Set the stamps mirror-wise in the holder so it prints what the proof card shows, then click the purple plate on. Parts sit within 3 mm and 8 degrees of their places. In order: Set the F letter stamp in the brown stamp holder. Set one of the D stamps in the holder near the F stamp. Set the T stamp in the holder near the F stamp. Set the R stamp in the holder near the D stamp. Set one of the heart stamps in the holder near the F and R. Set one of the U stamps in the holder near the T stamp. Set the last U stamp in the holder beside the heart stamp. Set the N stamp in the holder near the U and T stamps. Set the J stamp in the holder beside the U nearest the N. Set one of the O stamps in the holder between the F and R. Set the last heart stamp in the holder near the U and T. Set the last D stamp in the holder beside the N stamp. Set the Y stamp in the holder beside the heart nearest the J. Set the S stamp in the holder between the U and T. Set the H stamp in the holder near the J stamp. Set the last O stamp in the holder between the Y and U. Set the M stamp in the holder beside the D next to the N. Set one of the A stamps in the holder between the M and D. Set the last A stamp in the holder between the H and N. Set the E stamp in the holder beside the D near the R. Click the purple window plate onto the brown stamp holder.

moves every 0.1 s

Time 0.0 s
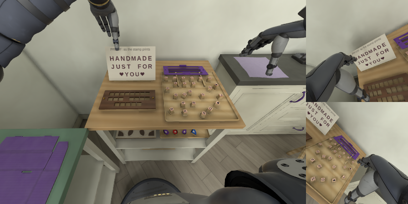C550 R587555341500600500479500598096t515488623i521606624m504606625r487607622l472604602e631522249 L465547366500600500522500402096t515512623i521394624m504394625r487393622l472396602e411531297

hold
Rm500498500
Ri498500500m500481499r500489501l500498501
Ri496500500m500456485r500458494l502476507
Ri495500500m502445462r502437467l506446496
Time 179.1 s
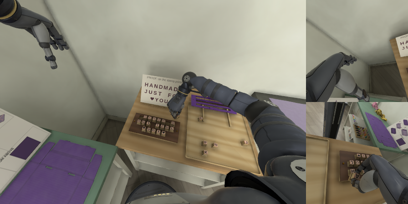C550 R532644344512599497435506424005t515533624i516560625m507545563r490543556l478541551e596586309 L425547339500600500522500402096t515512623i521394624m504394625r487393622l472396602e376538269

R464500490498456491500
R472503492499466492500
R482507495501477493500
R491513497501488495500
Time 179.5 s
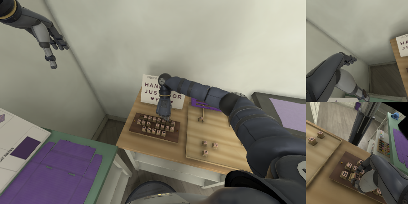C550 R522646342523597505476510403005t515533624i516560625m507545563r490543556l478541551e576586319 L425547339500600500522500402096t515512623i521394624m504394625r487393622l472396602e376538269

R497517498
R500514499500500499500
R501508500
R500503500
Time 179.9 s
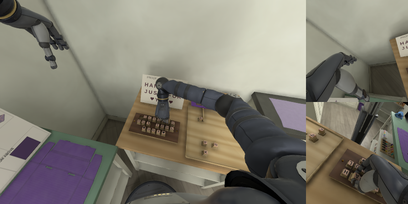C550 R521651341524597505478511403005t515533624i516560625m507545563r490543556l478541551e572588319 L425547339500600500522500402096t515512623i521394624m504394625r487393622l472396602e376538269

hold
hold
hold
R500501498500501500500
R500503497
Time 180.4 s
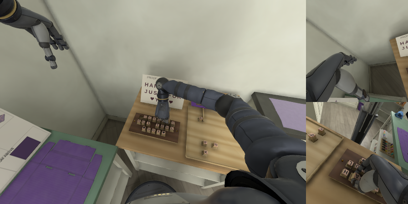C550 R521651341524597505477511403005t515533624i516560625m507545563r490543556l478541551e573588319 L424547339500600500522500402096t515512623i521394624m504394625r487393622l472396602e376538269

R501505498500501500500
R501505499
R499504499
R497502499
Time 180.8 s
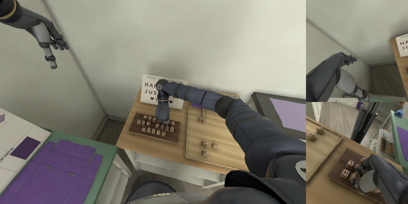C550 R521653341524597505476511403005t515533624i516560625m507545563r490543556l478541551e573589318 L424547339500600500522500402096t515512623i521394624m504394625r487393622l472396602e376538269

R498502500500500501500
R500502501500500503500
R503503501499500507500
R505504501498499512500
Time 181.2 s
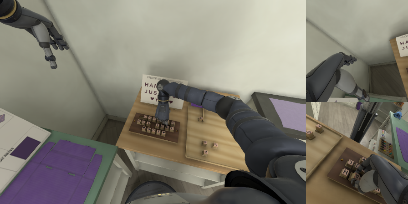C550 R521654341520598504476509403005t515533624i516560625m507545563r490543556l478541551e574590318 L425547339500600500522500402096t515512623i521394624m504394625r487393622l472396602e376538269

R506505501497499515500
R506505501497499515500
R504503501498500510500
hold
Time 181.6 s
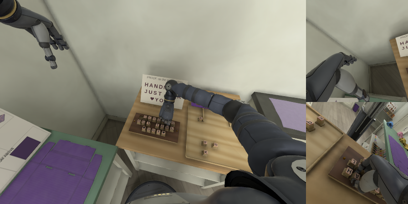C550 R522656341500600500476500403005t515533624i516561625m507545563r490543556l478541551e580592314 L424547339500600500522500402096t515512623i521394624m504394625r487393622l472396602e376538269

hold
hold
hold
hold
R500501499
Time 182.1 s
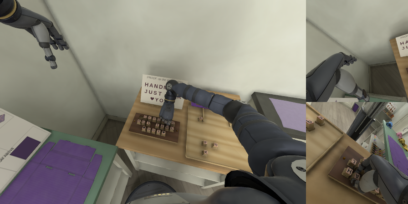C550 R522656341500600500476500403005t515533624i516560625m507545563r490543556l478541551e580592314 L424547339500600500522500402096t515512623i521394624m504394625r487393622l472396602e376538269

hold
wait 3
R501501500t501514496
Rt500507498i501493498
R501500500t500499500i500501500
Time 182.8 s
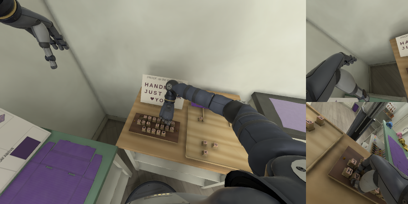C550 R522656341500600500476500403005t515532624i516560625m507545563r490543556l478541551e580592314 L425547339500600500522500402096t515512623i521394624m504394625r487393622l472396602e376538269

Rt500499500i500502500
R500500500t500498500i500503500
Rt500497500i500503500
R500498500
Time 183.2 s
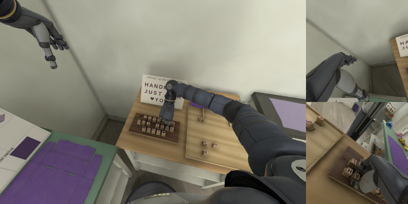C550 R522656341500600500476500403010t515529624i516564625m507545563r490543556l478541551e580592314 L424547339500600500522500402096t515512623i521394624m504394625r487393622l472396602e376538269

R500495500
R500490500t500497500i499504500m500499503r500498502l500499501
R503481500t500496500m500499506r500499504l500499503
R509474501i500503500r500497505l501497504
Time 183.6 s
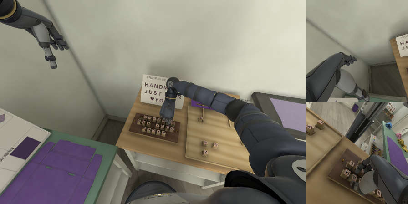C550 R523650341500600500476500403015t515526624i515568625m507544567r490542559l478540553e582590314 L425547339500600500522500402096t515512623i521394624m504394625r487393622l472396602e376538269

R524478504500499500500i500502500r500499506l501499505e519486499
R539487506500498500500m500498504e525486495
R554495508500497500500m499499504r500500504l500500502e530488490
R563499509500497500500l500500502e531489487
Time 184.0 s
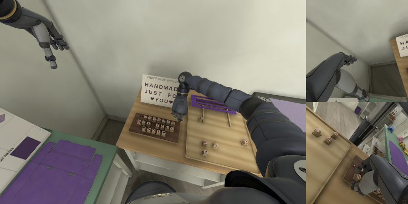C550 R542645344500600501479501402016t515525624i515570625m506542572r490540564l479539557e592585312 L425547339500600500522500402096t515512623i521394624m504394625r487393622l472396602e376538269

R568503510499497500500m500500502r500500502e528489487
R566507510499497500500m500501502l500500502
R557513508500497499500
R545516506500497499500
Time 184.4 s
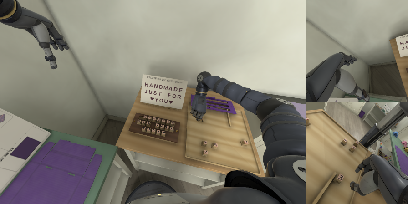C550 R568649348499600500483500401017t515525624i515570625m506543574r490540566l478539559e602581307 L424547339500600500522500402096t515512623i521394624m504394625r487393622l472396602e376538269

R529513504
R514508502
R505503501
hold
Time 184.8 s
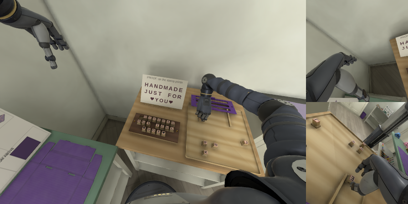C550 R575652349500600500484500401017t515525624i515570625m506543574r490540566l478539559e603582306 L424547339500600500522500402096t515512623i521394624m504394625r487393622l472396602e376538269

hold
hold
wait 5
R499504501i500499500
R500508501t501506499i501494499m500500499r500500499l501500499
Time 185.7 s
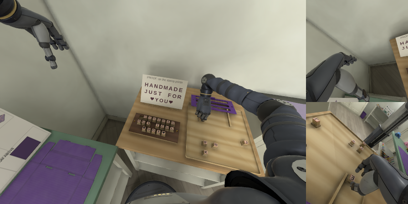C550 R574653349500600500484500401017t515525624i515570625m506543574r490540566l478539559e603582306 L425547339500600500522500402096t515512623i521394624m504394625r487393622l472396602e376538269

R500511500t500501500i500499500m500500501r499500500l501500500
R500512500t501506499i501495499m500500499r500500499l500500499
R500511500t500500501i500500501m500500501r500500501l500500501
R500508500t500502501i500498501
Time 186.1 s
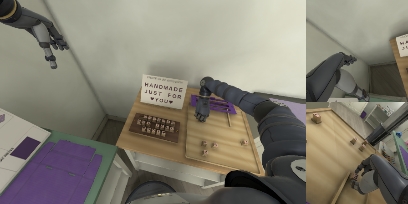C550 R574658349500600500484500401011t515529624i516566625m506543573r490540566l479539559e601584307 L425547339500600500522500402096t515512623i521394624m504394625r487393622l472396602e376538269

Rt499501501i499498501
Rt500504500i500495500
Rt500505500i500494500
Rt500505500i501494500
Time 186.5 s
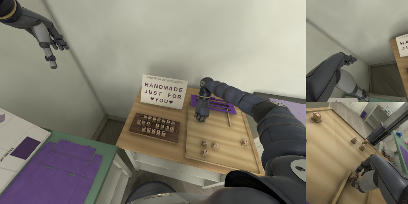C550 R574658349500600500484500401006t515532625i515562626m506543574r490540566l479539560e601584307 L425547339500600500522500402096t515512623i521394624m504394625r487393622l472396602e376538269

R500496500t500501499i500497499
R500490500t500507498i501491497m500500499r500500499l500500499
R498480500500501500500t501514495i502486494m500500497r500500497l501500497
R494471500500505500500t502518494i503484494
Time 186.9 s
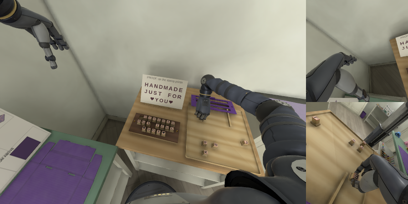C550 R574652349500600500483500402004t515532624i516560625m506543572r490540564l479539558e602583306 L424547339500600500522500402096t515512623i521394624m504394625r487393622l472396602e376538269

R484471500500516500500m500500497r500500497l501500497e510489496
R473477500500528500500m500500497r500500497l501500497e509493495
R461487501500539500500m500500497r500500497e508500493
R451496501500548500500m500500497r500500497l500500498e509505488
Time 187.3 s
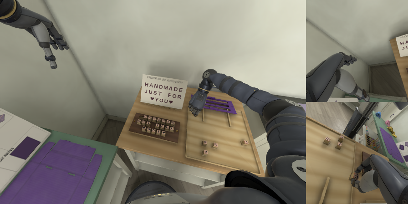C550 R560644350501600500440501420004t515533624i516560625m506543569r491540561l480539555e606580305 L424547339500600500522500402096t515512623i521394624m504394625r487393622l472396602e376538269

R447499501500553501500m500500497r500500497l500500498e512506485
R447500501501554501500e514504483
R450500501501550501500m500500497r500501498l500501498
R454500501501546501500
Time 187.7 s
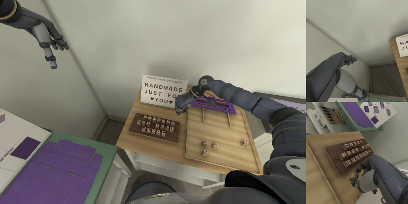C550 R538644350501600500401501483004t515533624i516560625m507544565r491541558l479540552e610582299 L424547339500600500522500402096t515512623i521394624m504394625r487393622l472396602e376539269

R458501501501543501500
R460501501500539501500m500501498r499501499l500501499
R462500501500537501500e491516500
R461500501499537501500e481532498
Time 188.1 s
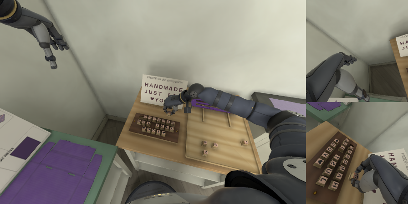C550 R521644350500600498408501540004t515533624i516560625m507544563r490542557l479541551e610585298 L424547339500600500522500402096t515512623i521394624m504394625r487393622l472396602e376538269

R460500501497540501500t503517495m500501499r500501499l500501499e471541498
R459500502496543501500
R455500503495547503500
R451500503495550504500
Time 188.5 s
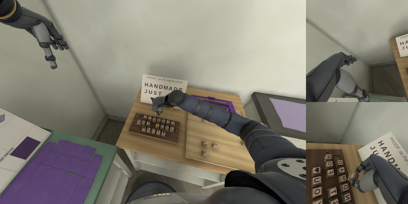C550 R502644351493599492452504587005t516533624i516560625m507545562r490542556l478542551e594602299 L424547339500600500522500402096t515512623i521394624m504394625r487393622l472396602e376538269

R450500502495551505500
R452500501496550506500
R462503500497541506500
R473507499497529506500
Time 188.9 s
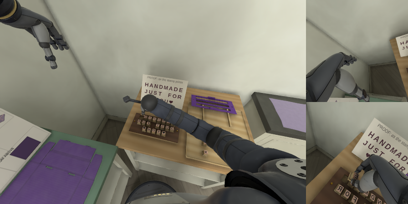C550 R484644351479598495514509599005t516533624i516560625m507545562r490542556l478542551e565615298 L425547339500600500522500402096t515512623i521394624m504394625r487393622l472396602e377538269

R486513499498516504500
R495517499500507502500
R500514500e501502497
R500509500
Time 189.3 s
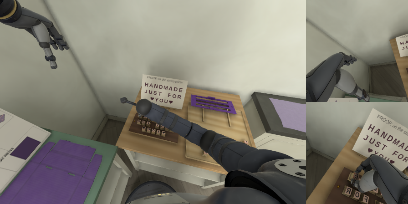C550 R481650351476597496524510596005t516533624i516560625m507545562r490542556l478542551e559618296 L424547339500600500522500402096t515512623i521394624m504394625r487393622l472396602e376538269

R500504500
hold
hold
hold
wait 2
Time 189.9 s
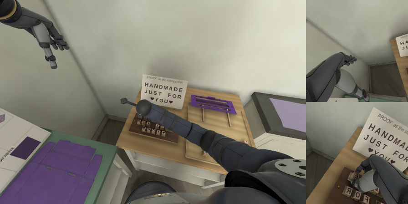C550 R481651351476597496524510597005t516533624i516560625m507545562r490542556l478542551e559618296 L424547339500600500522500402096t515512623i521394624m504394625r487393622l472396602e376538269

R502502499
R503505499500501501500
R503506499
R501506500
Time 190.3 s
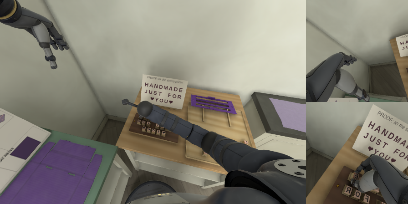C550 R482653351475597496525510596005t516533624i516560625m507545562r490542556l478542551e560619295 L424547339500600500522500402096t515512623i521394624m504394625r487393622l472396602e376538269

R501504500
R502502500
R502501500500500499500
R500502500500500497500
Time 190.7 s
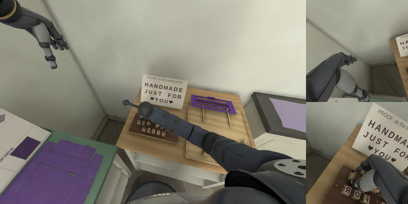C550 R483654351476597496525510596005t516533624i516560625m507545562r490542556l478542551e561619294 L424547339500600500522500402096t515512623i521394624m504394625r487393622l472396602e376538269

R497503499501499493500
R496504499502499488500
R494505499502500485500
R494504499502500485500
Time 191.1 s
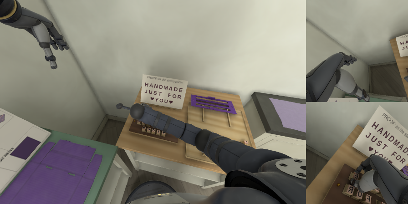C550 R481656351494600499525503597005t516533624i516560625m507545562r490542556l478542551e554618296 L425547339500600500522500402096t515512623i521394624m504394625r487393622l472396602e376538269

R496502500502500490500
hold
hold
hold
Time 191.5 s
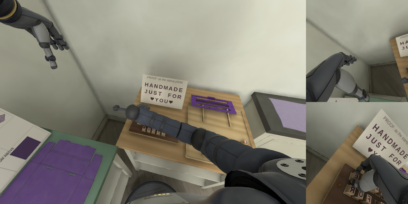C550 R481656351500600500525500597005t516533624i516560625m507545562r490542556l478542551e550617298 L425547339500600500522500402096t515512623i521394624m504394625r487393622l472396602e376538269

R500500500t502513496i501488496r500501500
Rt500504499i500496499r500501500
Rt500499500i500501500r500499500
Rt500498500i500502500r500499500
R501499500t500497500i500503500
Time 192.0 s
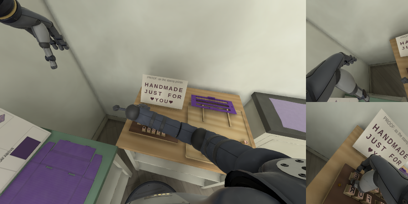C550 R481656351500600500525500597008t516531624i516563626m507545562r490542556l478542550e550617298 L425547339500600500522500402096t515512623i521394624m504394625r487393622l472396602e376538269

R500498500t500496500i500503500
R500495500
R500490500t500496500i500502500m500500501l500500501
R503479499t500489500i500510500m500499505r500498503l500499503e504495507
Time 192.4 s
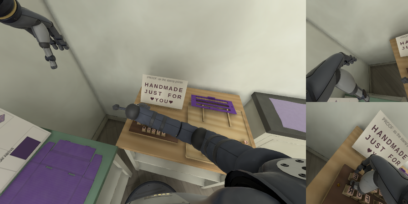C550 R481654351500600500525500597013t516527624i516566625m507545562r490542556l478542551e550616298 L424547339500600500522500402096t515512623i521394624m504394625r487393622l472396602e376538269

R508471499t500482500i500519500m500499506r500499506l501497504
R520471499t499478500i499523500m500500506r500499505l500499504
R533476499m500500506l500499502
R548487498m500499505r500500502l500500502
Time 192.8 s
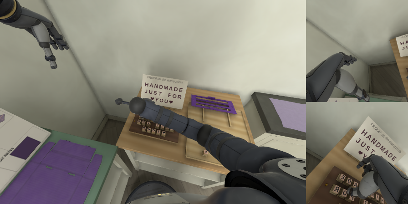C550 R489642351500600500525500597046t515506625i515589626m507545570r490540562l478540555e558614300 L425547339500600500522500402096t515512623i521394624m504394625r487393622l472396602e376538269

R557495499m500499504r500500502e553498492
R562500501r500500502l501500502e558494489
R563500503r500500502e558491485
R564500505r500500502l500500502e557487482
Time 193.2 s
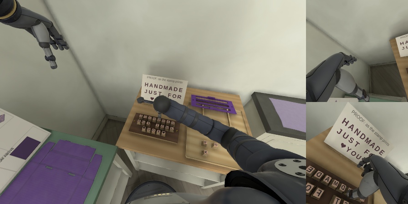C550 R515641351500600500525500597049t515503624i515591626m507543574r490540564l479539557e581612296 L424547339500600500522500402096t515512623i521394624m504394625r487393622l472396602e376538269

R564500509r500500502l500500502e555482481
R565500513e553477481
R566500516e549473481
R568500520e545470481
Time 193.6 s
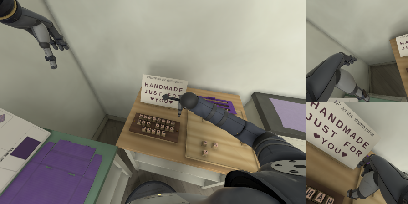C550 R543641356500600500525500597049t515503624i515591626m507543574r490540566l479539559e605603287 L424547339500600500522500402096t515512623i521394624m504394625r487393622l472396602e376538269

R569500524e539468483
R569500527e532469486
R569500530e524471490
R570500533
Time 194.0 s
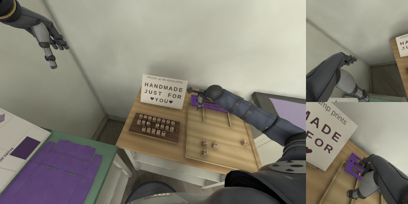C550 R573641368500600500525500597049t515503624i515591626m507544574r490540566l479539559e619589281 L424547339500600500522500402096t515512623i521394624m504394625r487393622l472396602e376538269

R569499534
R560499530
R548500525
R530500516
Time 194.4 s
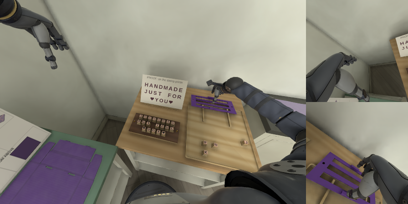C550 R599641381499600500525500597049t515503624i515591626m507544574r490540566l479539559e621584282 L424547339500600500522500402096t515512623i521394624m504394625r487393622l472396602e376539269

R514500508
R504500502
R501500500
hold
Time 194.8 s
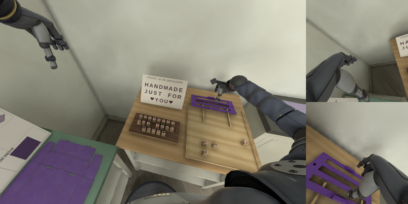C550 R604641383500600500525500597049t515503624i515591626m507544574r490540566l479539559e621584283 L424547339500600500522500402096t515512623i521394624m504394625r487393622l472396602e376539269

R500500500500501500500
hold
R499500500
hold
Rt500496500i501507498m499501505r500500501
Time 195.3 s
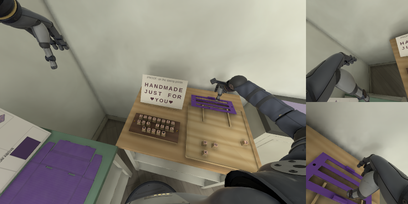C550 R603641384500600500526500596049t515503624i515591626m507544574r490540566l479539559e621584283 L424547339500600500522500402096t515512623i521394624m504394625r487393622l472396602e376538269

Rt500483497i502520493m498510522r499501515l501499507
Rt500471490i504527489m497545539r496523541l499505529
Rt499469484i505530484m498577529r494563545l494539545
Rt498478485i504521487m499575509r496587520l489579522
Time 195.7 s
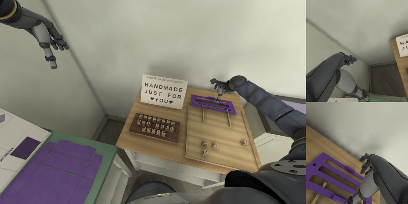C550 R603641384500600500526500596096t515475616i519619614m503585615r487563608l477546591e621584283 L425547339500600500522500402096t515512623i521394624m504394625r487393622l472396602e376538269

Rt501489490m501545493r499567497l490576496
Rm501516494r503532489l496545480
Ri500501500r502509495l502512489
R500501500t500503503i500497504m500498503r502499501l503503496
